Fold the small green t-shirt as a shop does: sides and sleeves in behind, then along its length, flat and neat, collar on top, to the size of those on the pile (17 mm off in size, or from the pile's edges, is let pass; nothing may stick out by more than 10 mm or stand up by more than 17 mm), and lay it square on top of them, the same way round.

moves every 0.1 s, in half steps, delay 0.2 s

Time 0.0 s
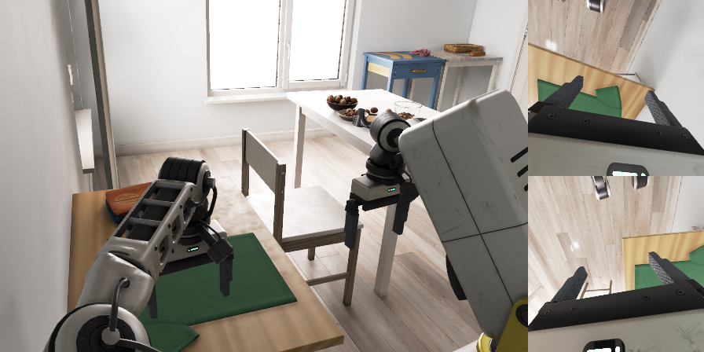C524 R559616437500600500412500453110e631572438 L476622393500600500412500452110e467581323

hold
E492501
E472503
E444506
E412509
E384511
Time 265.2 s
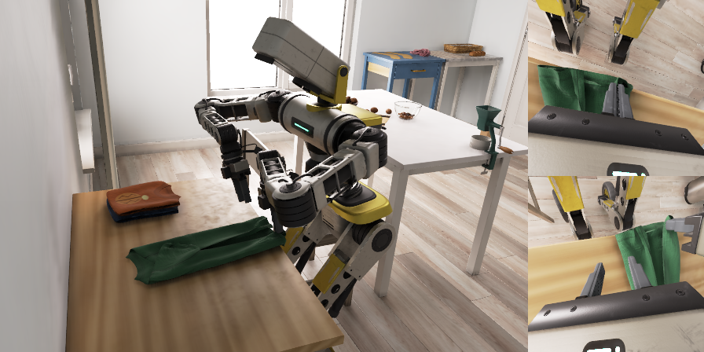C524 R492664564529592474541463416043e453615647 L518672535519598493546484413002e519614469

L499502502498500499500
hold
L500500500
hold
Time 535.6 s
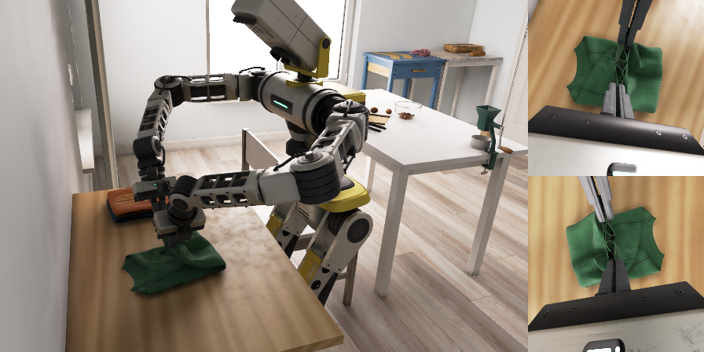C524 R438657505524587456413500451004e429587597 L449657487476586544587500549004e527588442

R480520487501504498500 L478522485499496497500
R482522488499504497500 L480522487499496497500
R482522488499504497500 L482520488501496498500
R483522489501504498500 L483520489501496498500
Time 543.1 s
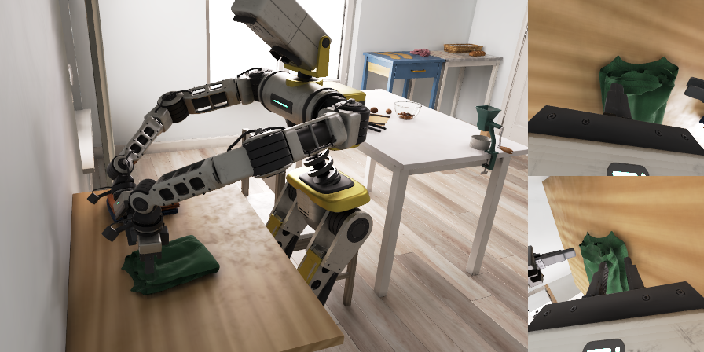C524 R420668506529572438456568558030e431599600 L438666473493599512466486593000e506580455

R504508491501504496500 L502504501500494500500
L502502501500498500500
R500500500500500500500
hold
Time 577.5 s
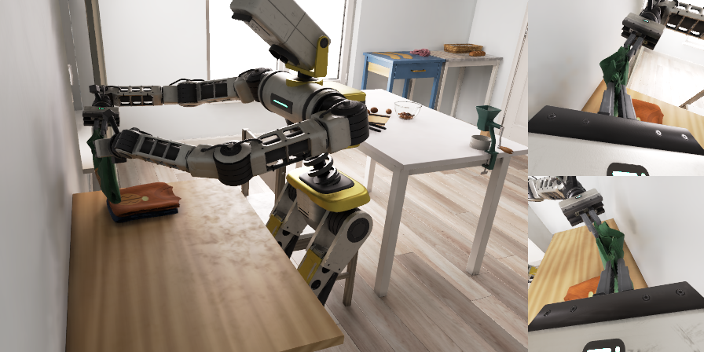C524 R377619578518536408403494478008e438598640 L390618554444536575581506558008e488598485

E409479
E441486
hold
hold
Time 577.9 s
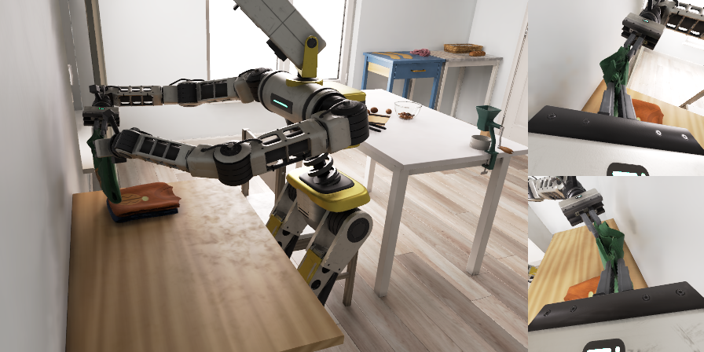C524 R377619578518536408403494478008e438598640 L390618554444536575581506558008e488598485

L500500500498500500500
hold
hold
hold
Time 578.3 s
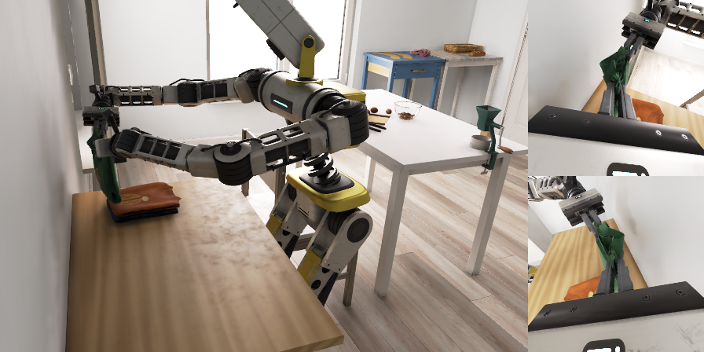C524 R377619578518536408403494478008e438598640 L390618554444536574581507558008e487598485

hold
R500498500 L500498500
Re498502502 Le500498496
Re498508502 Le498502494
Re498512502 Le500506494
R498496500e498514504 Le498510494
Re498518504 Le498512494
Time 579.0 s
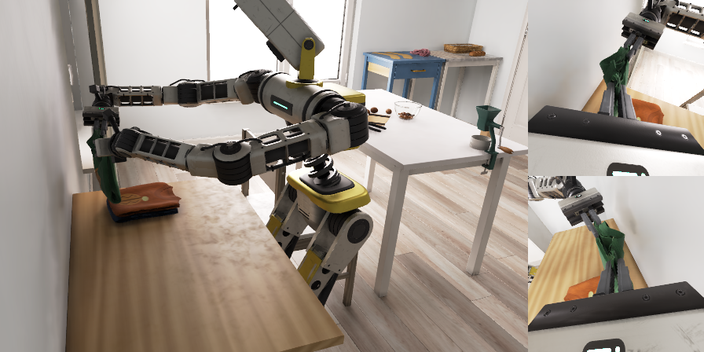C524 R377619578518536408403494478008e438599641 L390618554444536574581507558008e487598485

Re498524504 L500498498e498514494
Re500524502 Le498512494
Re498524502 Le498514496
Re498526500 Le498516496
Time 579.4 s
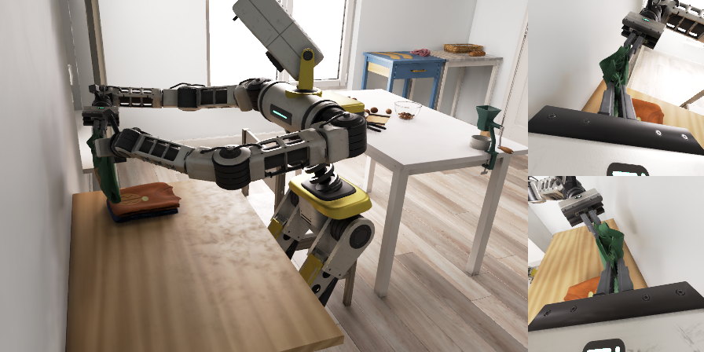C524 R376619578518536408403494478008e437604641 L390618554444536574581507558008e487601483

Re498526500 Le498518498
Re498524498 L500498500e498516498
Re498524498 Le498514498
R500500500e498522498 Le498514500
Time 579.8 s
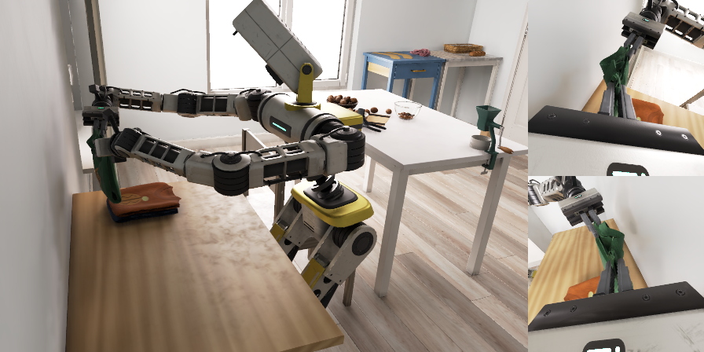C524 R376618578518536408403494478008e437609641 L390618554444536574581506558008e486605483

Re498520496 Le500514500
Re498518496 L500500500e500512500
R500502500e498516498 Le500510500
R500502500e498512498
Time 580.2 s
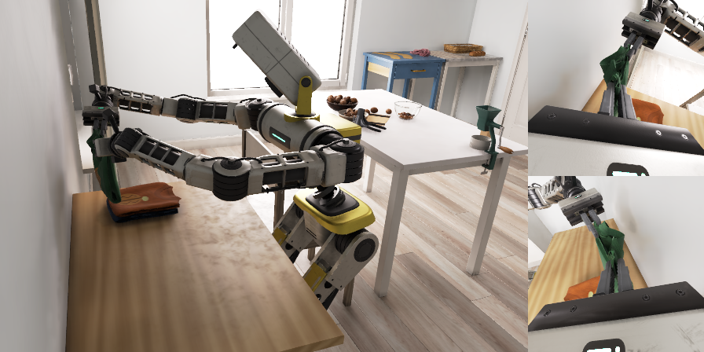C524 R376618578518536408403494478008e436614640 L390618554444536574581507558008e486608483

Re498506498 L500500500
hold
hold
hold
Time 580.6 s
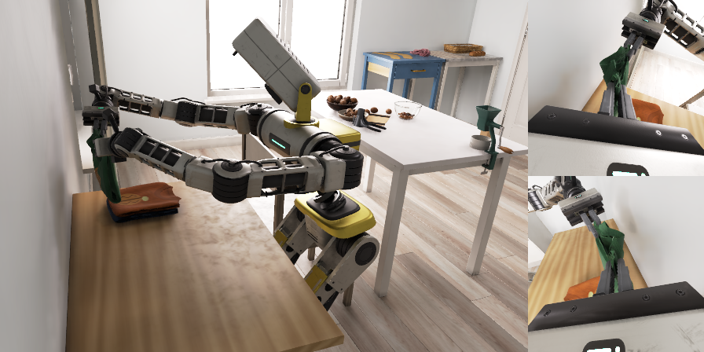C524 R376619578518536408403494478008e436616640 L390618554444536574581507558008e486609483

hold
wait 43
R494506498500500502500 L498506498498502502500
R490512494498498504500 L494512496498502504500
R490516494498498506500 L492516494498502504500
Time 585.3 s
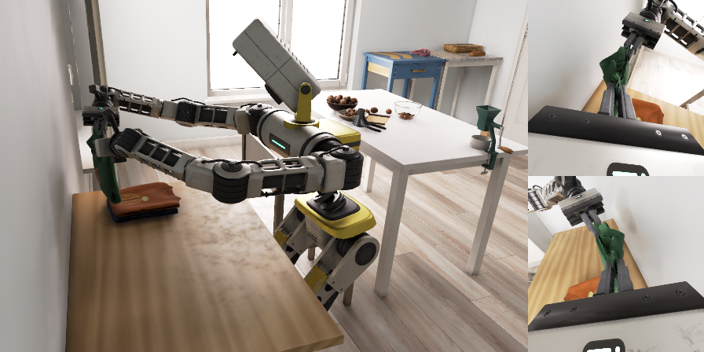C524 R376619578518536408403494478008e436616640 L390618554444536574581507558008e486609484

R492516494500498508500 L494516496496502506500
R492516496500498508500 L496516498496502506500
R494518498498498506500 L496516498496502506500
R498518500498496508500 L500518498494504506500
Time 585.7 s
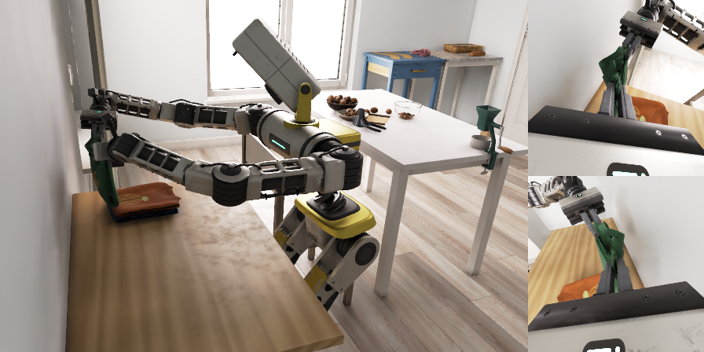C524 R374622577518536408403489477008e434616637 L389622553444536575582511556008e485612485

R504518502498496510500 L506518502492504508500
R514518508498496510500 L514518506492504508500
R522516513498496510500 L522518511494504508500
R529516517498496512500 L528516515494504510500
